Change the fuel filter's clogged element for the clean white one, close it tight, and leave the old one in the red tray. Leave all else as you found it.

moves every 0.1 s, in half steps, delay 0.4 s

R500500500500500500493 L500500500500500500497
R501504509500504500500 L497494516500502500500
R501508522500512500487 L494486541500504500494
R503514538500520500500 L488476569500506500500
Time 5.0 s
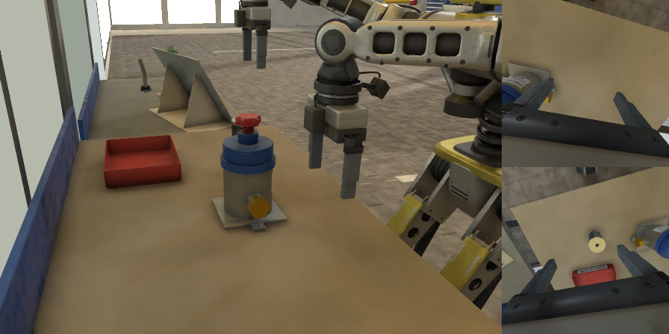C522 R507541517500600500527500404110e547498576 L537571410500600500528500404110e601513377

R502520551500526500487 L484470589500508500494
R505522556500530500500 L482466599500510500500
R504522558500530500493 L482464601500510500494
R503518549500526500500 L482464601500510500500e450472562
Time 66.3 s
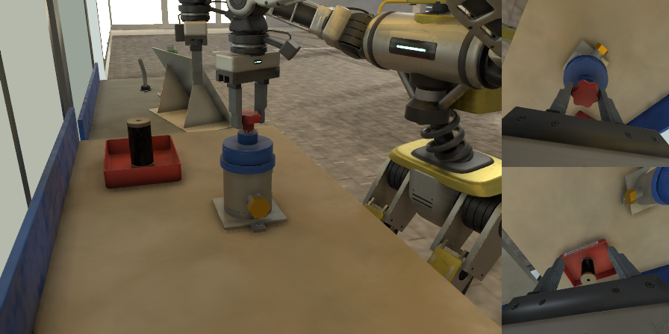C522 R475548499500600500511500401080e509504562 L504557444500600500425500434045e564487408

L500506500500610500500
L500506500500612500500
L500506500500612500500
L500506500500612500500
L500506500500612500500
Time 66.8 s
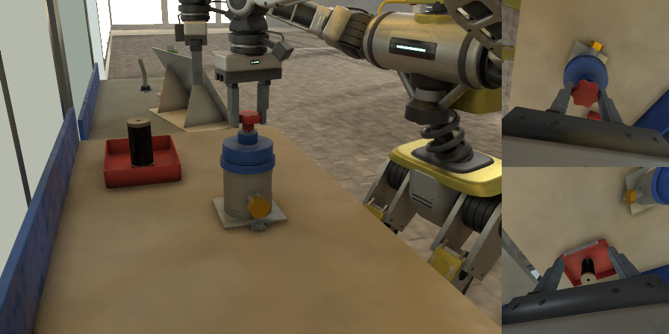C522 R475548499500600500511500401080e509504562 L504557444500600500407500462045e564489406

L500506500500612500500
L500506500500612500500
L500506500500612500500
L500506500500612500500
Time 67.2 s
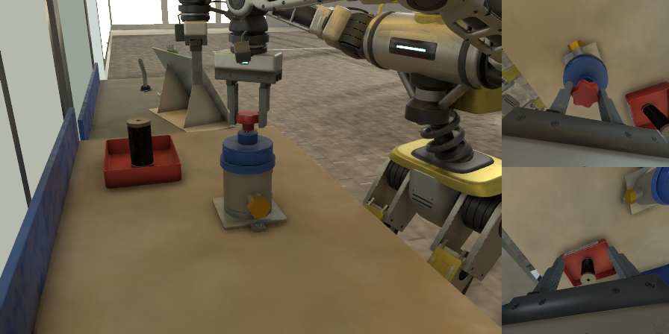C522 R475548499500600500511500401080e509504562 L504557444500600500415500552045e562495402

L500506500500612500500
L500506500500612500500e495514497
L500506500500612500500
L500506500500612500500
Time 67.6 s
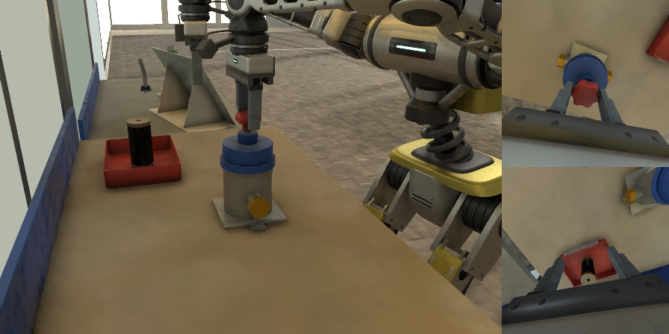C522 R475548499500600500511500401080e509504562 L504557444500600500472500596045e561498400

L500506500502612501500
L500506500502612501500
L500506500500612500500
L500506500500612500500
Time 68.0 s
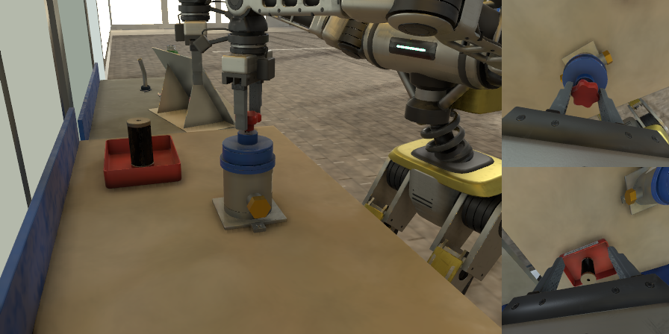C522 R475548499500600500511500401080e509504562 L504557444500600500552500585045e560501399

L500506500502612501500
L500506500502612501500
L500506500502612501500e501506496
L500506500502612501500
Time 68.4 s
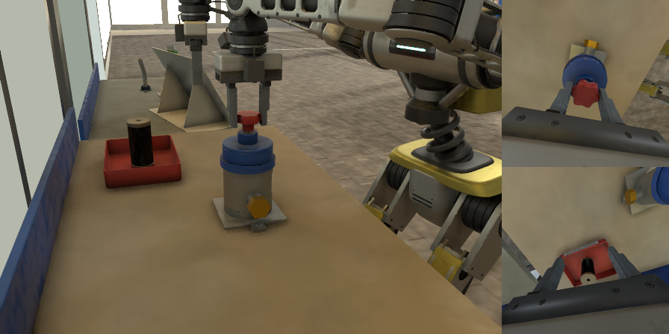C522 R475548499500600500511500401080e509504562 L504557444500600500598500518045e559505398

L500506500502612501500
L500506500502612501500
L500506500502612501500
L500506500500612500500
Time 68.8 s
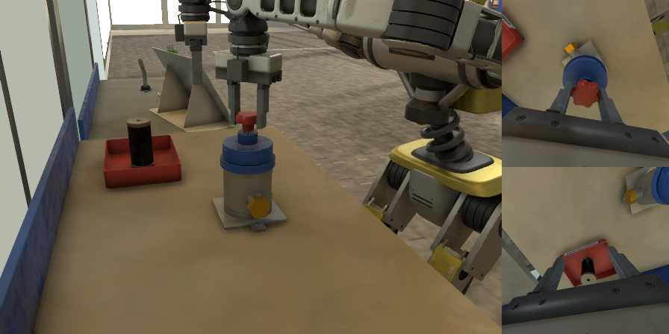C522 R475548499500600500511500401080e509504562 L504558444500600500580500439045e559507398

L500506500500598500511
L500504500500520500500
L500500500502436501500
L500498500502396501500
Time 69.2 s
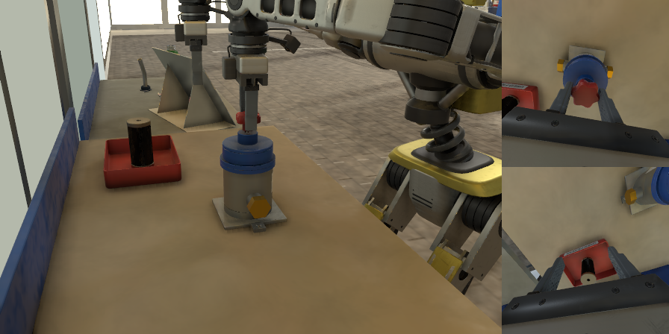C522 R475548499500600500511500401080e509504562 L504558444500600500498500400045e558510398

L500498500500390500500
L500498500501388498500
L500498500501388498500e503484502
L500498500500390500500
